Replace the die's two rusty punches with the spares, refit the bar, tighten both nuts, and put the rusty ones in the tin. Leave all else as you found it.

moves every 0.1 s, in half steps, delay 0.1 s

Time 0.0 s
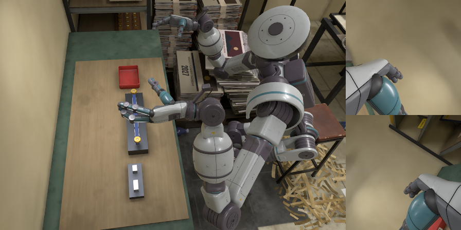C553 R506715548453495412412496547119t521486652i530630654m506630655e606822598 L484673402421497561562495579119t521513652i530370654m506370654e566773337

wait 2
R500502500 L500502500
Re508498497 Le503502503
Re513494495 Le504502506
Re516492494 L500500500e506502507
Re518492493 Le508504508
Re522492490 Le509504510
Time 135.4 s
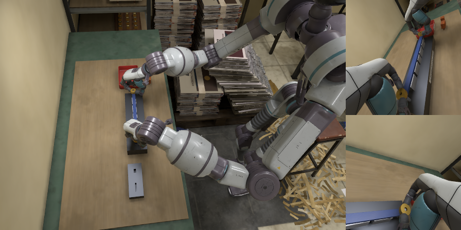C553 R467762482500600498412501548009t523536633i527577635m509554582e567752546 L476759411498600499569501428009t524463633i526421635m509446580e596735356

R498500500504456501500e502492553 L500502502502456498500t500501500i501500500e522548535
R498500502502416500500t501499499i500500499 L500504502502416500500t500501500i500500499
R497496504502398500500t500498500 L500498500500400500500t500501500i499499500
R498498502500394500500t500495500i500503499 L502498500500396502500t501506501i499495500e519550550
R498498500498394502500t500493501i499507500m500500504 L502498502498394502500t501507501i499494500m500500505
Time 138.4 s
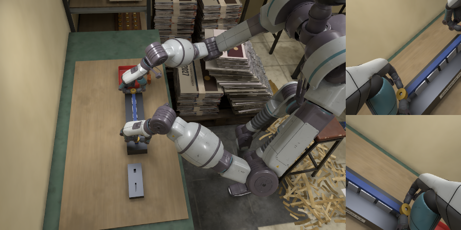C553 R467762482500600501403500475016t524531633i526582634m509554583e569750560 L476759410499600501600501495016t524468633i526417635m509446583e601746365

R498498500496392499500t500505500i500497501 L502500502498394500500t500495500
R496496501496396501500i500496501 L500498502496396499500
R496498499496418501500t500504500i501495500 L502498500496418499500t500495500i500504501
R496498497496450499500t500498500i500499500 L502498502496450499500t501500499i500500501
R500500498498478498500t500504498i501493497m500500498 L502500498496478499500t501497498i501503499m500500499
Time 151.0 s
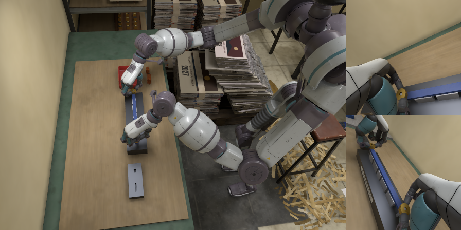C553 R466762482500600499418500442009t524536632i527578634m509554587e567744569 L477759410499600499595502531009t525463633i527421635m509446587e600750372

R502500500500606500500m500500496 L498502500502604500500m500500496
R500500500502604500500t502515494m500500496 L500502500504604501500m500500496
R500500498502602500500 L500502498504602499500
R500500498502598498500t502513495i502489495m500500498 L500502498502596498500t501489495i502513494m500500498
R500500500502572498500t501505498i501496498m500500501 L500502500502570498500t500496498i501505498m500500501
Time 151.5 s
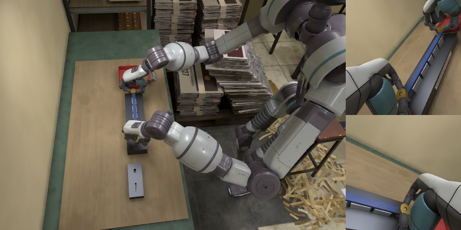C553 R467762482500600498402500521009t524536633i526578634m509554582e569752552 L476759410498600499587501450009t525463633i526421635m509446582e599740359

R500498500502538500500t501500500i500501500 L500502500502536498500t500501500i500500499m500500502
R500498502504482501500t501499500m500500502e498494524 L500502502502482498500i500499500
R498500502504432501500i500501500 L500502500500432500500t500501500
R497500504502406500500t500498500 L502500500500406500500t500501500i500499501
R498500502500400500500t499497500i499502500e505476603 L502500502500400500500t500503501i499497501e526550537
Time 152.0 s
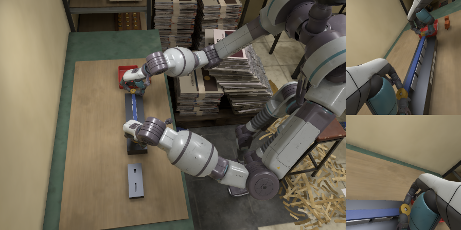C553 R467762482500600500405500532012t525534633i526580635m509554583e568753548 L476759410499600500581501442011t525464633i526420634m509446583e598738358

R496498501498398502500t499494501i499505500m500500503 L500500502500398502500t500506500i499495500m500500502
R496498499496396501500t500497500i499506500m500500506 L500500502500398502500i499494500m500500506
R498498500496396499500t500503500i500498501m500501509 L500498500498396502500t499497500i500503500m500500509
R498498500498398500500t500506500 L500496500498396500500
R496498499496402499500 L500500500498400500500t500496500
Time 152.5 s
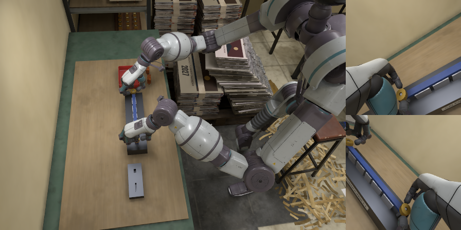C553 R467762482500600501422501437016t524532633i525583635m509554590e565741572 L477759410499600501593501537016t524468633i525416635m509446590e598751377

R496498499496426499500t501504500i501495500 L502500500496424499500t500501500i500505500
R496498497496456499500t500502500i500499499 L502500502496456499500t501498499i500502499e475498538
R501500496498482500500t501498499i501497498 L502500498t501492497i501507497m500500497
R503500496498500500500t500504497i501491496m500500498 L503498496498500500500t501486495i502512494m500501496
R504500499500534498500t501510495i503486494m500499496 L502498498498534500500t502485494i503513493
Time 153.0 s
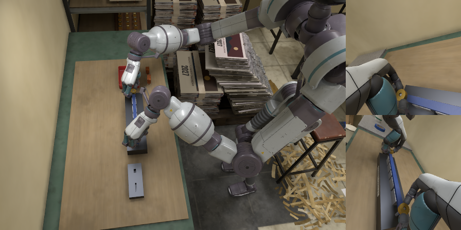C553 R466762482499600500458499409013t524535634i526582636m509555592e560735573 L477759410499600501567500575012t524466633i526422635m509446592e593752387

R504500501500570498500t501515494i503483492 L500498498498570500500t502484494i503514494m500500496
R506498499500594500500m500500496 L500498498500594500500t502484494m500500496
R506498499500602500500t502515494i503485493m500500496e535552466 L500498498502602500500m500500496
R504498499500604500500m500500496 L500500500502604500500i502515493m500500496
R502498498500606502500m500500496 L500500500504604501500
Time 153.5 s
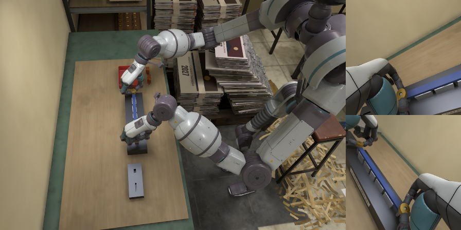C553 R466762483501600499410501457008t522537632i527578635m509554586e568746567 L477759410499600498599501515009t525463633i527422635m509447585e601747367

R503498496502606502500m500500496 L500500500504604499500m500500496
R503498496502604500500 L500500500504602499500
R501498496502600498500t503513495i501487494m500500497 L498500500502598500500t501488495i501513494m500499498
R501496496504576501500t501505498i500495498m500501500e483502419 L500500500504574501500t501495498i501506498m500500501
R500496498504542501500t501500500i501500500m500500502 L502500502502542498500t499500500i501501500m500500502
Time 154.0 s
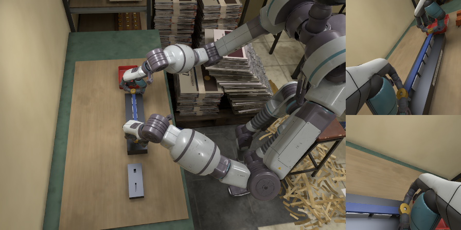C553 R467762483501600497407501536009t522536632i527577635m509554581e568753548 L476759410498600499579501438009t525463633i526421636m509446580e598737357

R498496500504488501500t501499500i501500500 L503500507502490498500t499501500e505526525
R496498499504436501500i501500500 L505502507500438498500i501501499e528556538
R497498504502406502500t501499499i500500499 L505502505500408498500t500501500i501500499
R497496504500398502500t500497499i500502499 L501500504500398500500t500503500i500499499
R496498501498396502500t500493501i499506499m500500502 L500500502500396502500t501507502i500495499m500500502
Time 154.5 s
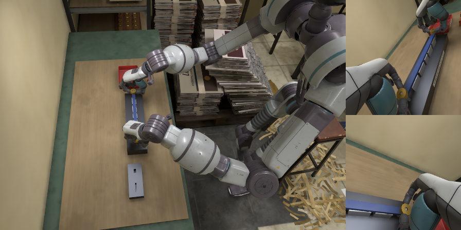C553 R467762482500600500401500516012t522535633i527580636m509554583e568751554 L476759410500600500590500455011t524464633i527419636m509446582e600743362

R496498499498394502500t501494500i498507499m500500506 L500500500500394502500t500507501i498494499m500500506
R498498500498396502500t502502501i499498500m499500509 L500498500498394502500t500498500i499502500m500499510
R496496501496400499500t502506500i499496500 L502496502498398502500t500494499
R496498499496402499500t501510501i500496501 L502498502498402500500t500494499i500504500
R496498499496426499500t500504500i500496500 L502500500496424499500i501505500
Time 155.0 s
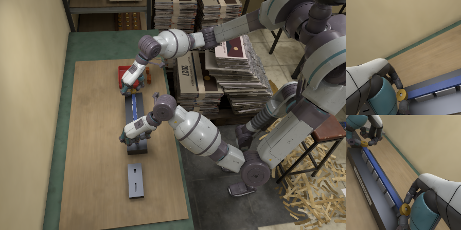C553 R467762482499600501428501431015t524532633i526582635m508554592e564740573 L477759410499600502589501545015t524467634i526418635m509446591e598753380

R496498497496456499500i500500501 L500500500496456499500t500499499i500502499
R499500496498482500500t500500498i501495498 L502500498496482499500t501493497i501507497m500500497
R503500496500496500500t501505497i502491496m501500496 L503498496498496500500t502487494i502511494m500501496
R504500499500528498500t501507496i502489495 L502498498498528500500t502484494i503512494
R504500501500566498500t501509496i502488494m500500496 L500498498500566500500t501484494i502514494m500500496
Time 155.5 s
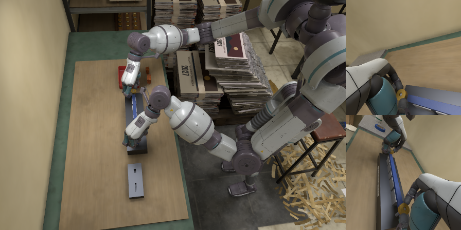C553 R466762482499600500458499409012t524535633i526581636m508554592e560735573 L477759410499600500567501574010t524465632i526422634m509445590e594754391

R506498499500590500500t501510496i502489495m500500496 L500498498500590500500i502514494m500500496e539486412
R505496497500600500500t502511496i502489495m500500496 L500500498502598500500m500500496
R505498497500604500500t503512496i502488495m500500496 L498500498502602500500m500500496
R504498499500608502500t504514495i503486494m500500496 L500500498502606500500m500500496
R503498496502608502500t504516494i503485494m500500496 L500500498502608500500
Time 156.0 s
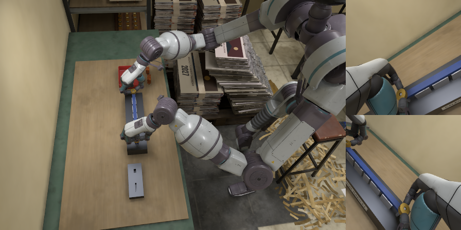C553 R467762483501600499404501471009t522537632i526578634m509554584e568746566 L477759410499600498600501500009t524464633i526422635m509446583e601748367

R501498496502608500500m500500496 L498502498504608499500i503515493m500500497
R501498496502604500500t503514495i501488495 L498502498504604499500t501487495i502513494m500499498
R501498496504580501500t502506498i501495498m500500501 L498500500504576499500t501495498i501506498m500499500
R501498496504546501500t501500500i500501500 L501500504502544500500t499501500i500501500m500500502
R498496498504520501500t501499500 L503502505500520500500i500501499
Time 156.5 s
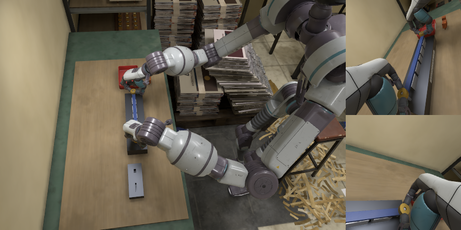C553 R468762483500600498412501547009t521536633i526577635m509554580e567752546 L476759410498600500571501429010t525463633i526420635m509445580e596737359

R498498500502508500500i500500499m500500501 L505502505500508498500t499502500i500500499
Rt501498499i500500499
R498498498t502497499i500502499 Lt500503500i500500499
Rt502494501i499506500m500500503 Lt500505500i500497499m500500502
Rt503494500i499507500m500500506 L503500505t500504500i500496499m500501506
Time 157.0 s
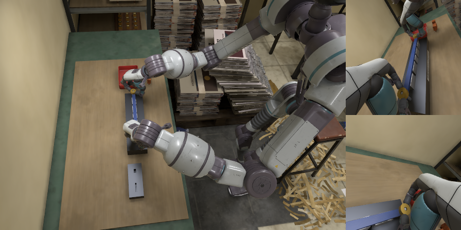C553 R467762482500600499416500554013t522534632i527580634m509554582e566752543 L476759410499600500565501424013t524465633i526417636m509446582e595736359

Rt501498501i499504501m500500507 Lm500500507
R500498502500476500500t501501500m500500507 L502500502500476500500m500500507
R498500502500436500500 L500502502500438500500i500499500m500499505
R497500504500408502500m500500503e511486604 L502502502500410500500i500500501e539546520
R500498502500398502500 L502498502500400502500
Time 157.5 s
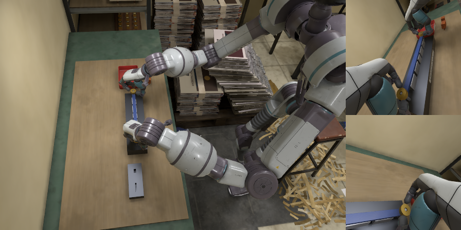C553 R467762482500600500407500537019t524530633i526586635m509554591e567751548 L476759410499600500578500438019t524469633i526413635m509446591e597739359

R498498502498396502500 L502498502500396502500i500501500
R496500499498394502500 L500500500500396502500
R496500499496394501500t500501500i500499500 L500500500500396502500t500499501i500502500m500500501
R496498499496398499500t500505500i500495500 L500500498498398502500t500495500i500505500
R498498502496402499500 L502498500496400499500
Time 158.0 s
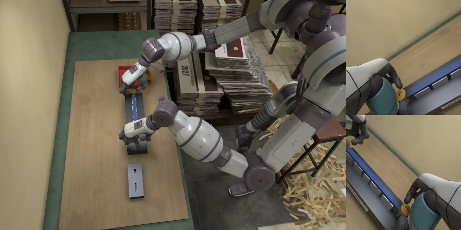C553 R467762482499600501415500447019t524531633i526586635m509554592e566742571 L476759410499600502597501524019t524469633i525414635m509445592e600751374

R496496499496420499500i501495500 L502500500496418499500t500498500i501505500
R496500499496450499500t500502500i501495500 L500498500496448499500t500502500i501505500
R498500498498476500500t500497500i500499499 L503500496496476499500t500501499i500501499
R501500496500494500500t500503498i500495497m500500498 L503498496498494500500t501495498i501504498m500500497
R502500498500522498500t501510496i502490495m500500496e515526486 L503500496498522500500t501488496i501509495m500501496
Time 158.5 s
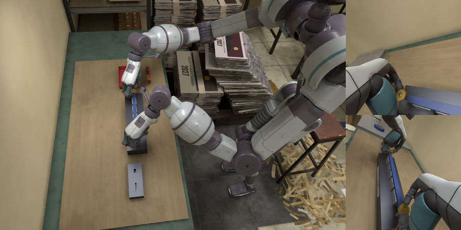C553 R466762482499600499458499409012t524534633i526580635m509554592e560734574 L477759410498600501567501575014t524468633i526421635m509445593e594754390

R502500502498562498500t502515494i503486493e537552478 L500500500498560498500t502483494i503515494e528492436
R502500500498590498500i502487495m500500496 L500502498500590498500m500500496
R502498500500602500500t502515495i502485495m500500496 L500500498502602500500t501485494m500500496
R502498498502604500500m500500496 L500502500502604500500t501485494i502515493m500500496
R502500498502606500500t502515494m500500496 L498502500502606500500m500500496
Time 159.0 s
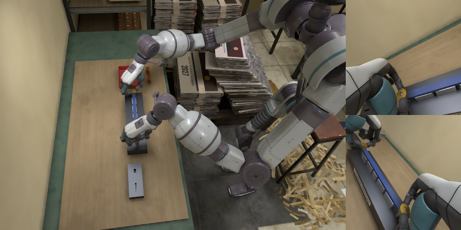C553 R466762482501600499412500452010t524536633i526577634m509554586e568746567 L477759410499600499598501520009t525463633i527422635m509446586e601749371

R502500498502608500500i503486493m500500496 L498502500502608498500m500500496
R502500498502608500500 L500502500502606498500
R500500498502604500500m500500497 L500502500502602498500i503515493m500500497
R500500498502582500500t502507497i500493497m500500499 L500502500504580499500t500493497i501507497m500500499
R500498498504550499500t501500500i499500500m500500502 L500502502504548499500t499500500i500501500m500500502
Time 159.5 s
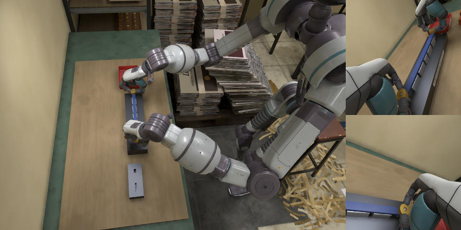C553 R467762482500600498406501533009t522536633i527577635m509554581e569753548 L476759410498600499580500440009t526463633i526422635m509446582e598739359

R500500502504500499500t501499500i499500500 L500502502502498500500t499501500i500499500
R498500502504446501500i500501500 L500502502500446500500t499501500
R497500504502412502500t501498500 L502502500500412500500t499501500i500499500
R497498504500398502500t500498500i500501500e506478607 L502502502500400500500t500502500i500498500e528550534
R498498502498394500500t500494501i499505499m500500501 L500500502500396500500t500506502i499495500m500500501
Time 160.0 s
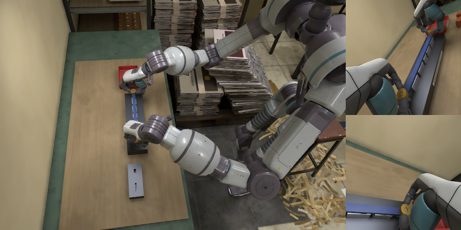C553 R467762482500600500402500520012t523534633i526580635m509554583e569753551 L476759410499600500588501452012t525465633i526420635m509446584e600740359

R498498500498392500500t501495500i499507500m500500505 L500500502500392502500t499506501i499494500m500500505
R496498499498392502500t502502500i500501500m500500510 L500498500498390502500t499499500i500501500m499500509
R496498499496394501500t502506499i500501500 L502500500498394502500t499494499i501504500
R496498499496398499500 L502498502498398500500
R496498497496422499500t500505500 L502500500498422500500t500500499i501504500
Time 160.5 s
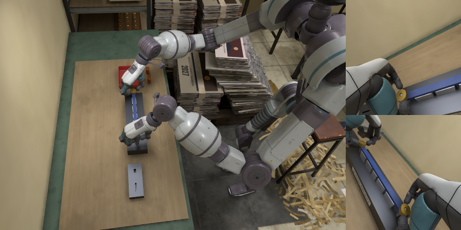C553 R467762482499600502427500432016t524532633i526584635m509554592e565742571 L477759410499600502590501544015t524468634i526418635m508446592e598752378

R496498497496454499500t500502500 L500500500496454499500t501500499i499500500
Rt500498500i500499500 L501502496496480499500t501496498i500504498m501500498e486496512
Rt500502498i500495499m500500497 L502500498498496500500t501489496i501508496m501500496
R500500498500530498500t501508496i502490496m500499496 L502500498498530500500t502484494i503514494
R500500500500568498500t502515494i503486494 L498500498498568500500m500500496
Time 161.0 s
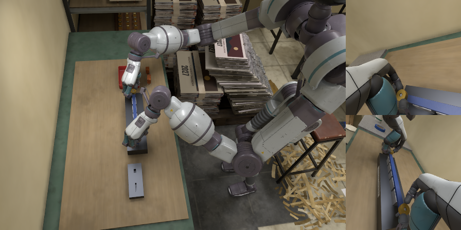C553 R466762482499600499458499409014t524534633i526583635m509554593e560736572 L477759410498600501567501575011t524466633i526422634m509446591e593753388

R502500500500592500500i502489495m500500496 L498500498500594500500t501484494i502514494m500500496
R502498498500602500500t503515495i502488496m500500496e536550468 L501500496500602498500i502514494m500500496
R503500496500604500500m500500496 L499502496502604500500m500500496
R503500494500606500500m500500496 L498502498504604501500t498485494i503515493m500500496
R503502496502606500500m500500496 L498502498504604499500
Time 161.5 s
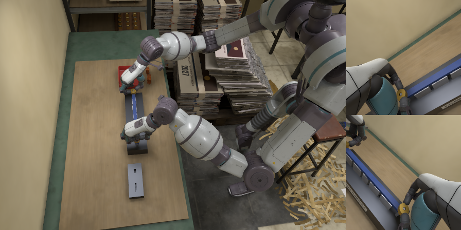C553 R466762483501600499407500463008t521537633i527578633m509554586e568746567 L477759410499600498600501508009t528463633i526422635m509446585e601748369

R501502492502604500500t507515493m500500496 L497502495504604499500t497486494m500500496
R501502492504602501500t506513494i501490496m500500497 L496502491504602501500t497488495i503514493m500499497
R500502490504580501500t503506498i500496499m500501500 L495502493504578501500t496495498i502507497m500500499
R498500487504546501500t502499500i500502500m500500502 L498502498502548498500t494501500i500502499m500500502
R498500489504492501500e493494505 L500504500502496498500t494502500i501501499
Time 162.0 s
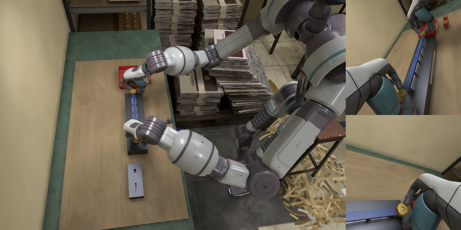C553 R468762484500600498411501546005t515539632i527575633m509554581e568753544 L476759411498600499572501431009t537462633i526419637m509445580e596736358

R496500491504442501500t506497501i500503500e500490563 L502504502502444498500t496501499m500500502
R496500497504410503500i500501500e506484597 L502502502502412500500t498501499i501500499
R498498500500400502500t502498500i500502500 L502498502500404502500t499502499i500499499
R498500502498398502500t501495501i500504500 L500498502500402502500t499506500i499494499m500500502
R496500501498398500500t501494501i500504500 L500500500500398500500t497506500i499495500m500500506
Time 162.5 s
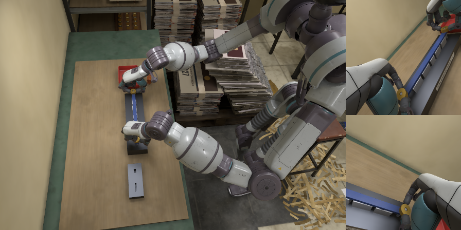C553 R467762482500600501400500491012t519535633i527581634m509554583e568748562 L477759410499600500598501479013t529466633i526419635m509446582e601744362

R496500499498396500500t505501500i498503501m500501510 L500500500500396500500t495499501i500502500m500500510
R496498499498396502500t505505500 L500498500498396502500t496495500
R498498500496398501500i499502501 L502500502496398499500t498495500i500505500
R496498499496420499500t501504500i500501501 L502500502496420499500t499501500i500505500
R494498497496450499500t500502499i500497500m500500499 L502498502496450499500t500499499i500501499
